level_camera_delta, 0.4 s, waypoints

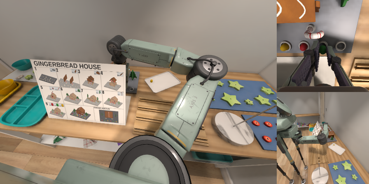R -91 436 423, 1 100 0, 99 -1 -10, 16. Base. Head 13 50. Camera 1341, 0 77 64, 100 0 0

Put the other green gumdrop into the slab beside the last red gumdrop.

R500504500501500501498 B500500500 E499499
